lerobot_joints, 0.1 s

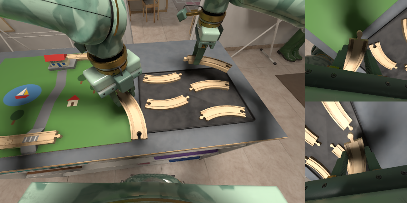R joints 113 31 -92 84 -120 114 -69, 586 -163 923, -1 0 -100, 100 -8 -1, 39. L joints 131 30 -102 127 136 -93 -17, 388 84 936, 0 -1 -100, 67 -74 1, 39. Torso joints 199. Base. Camera 200 1 1216, 53 1 -85, 1 -100 0
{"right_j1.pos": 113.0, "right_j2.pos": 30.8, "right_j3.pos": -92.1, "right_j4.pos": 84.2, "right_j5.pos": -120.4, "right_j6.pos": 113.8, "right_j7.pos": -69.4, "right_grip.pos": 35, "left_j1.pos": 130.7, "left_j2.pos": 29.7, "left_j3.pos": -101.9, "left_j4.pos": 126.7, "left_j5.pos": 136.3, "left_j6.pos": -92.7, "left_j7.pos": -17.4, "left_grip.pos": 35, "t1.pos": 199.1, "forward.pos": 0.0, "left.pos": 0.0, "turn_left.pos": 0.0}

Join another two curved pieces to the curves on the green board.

{"right_j1.pos": 113.2, "right_j2.pos": 28.4, "right_j3.pos": -91.3, "right_j4.pos": 81.9, "right_j5.pos": -120.9, "right_j6.pos": 114.8, "right_j7.pos": -62.7, "right_grip.pos": 26, "left_j1.pos": 135.5, "left_j2.pos": 38.3, "left_j3.pos": -108.1, "left_j4.pos": 130.0, "left_j5.pos": 136.5, "left_j6.pos": -90.6, "left_j7.pos": -1.9, "left_grip.pos": 26, "t1.pos": 199.1, "forward.pos": 0.0, "left.pos": 0.0, "turn_left.pos": 0.0}
